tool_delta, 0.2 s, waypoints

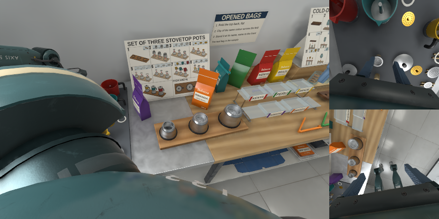R 355 161 199, 0 100 0, 71 0 -71, 110. L -384 439 446, 1 100 1, 7 1 -100, 51. Base. Head 45 47. Camera 538, 0 73 68, 100 0 0

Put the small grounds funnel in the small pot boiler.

R500500500 L481484510500499500500 B500500500
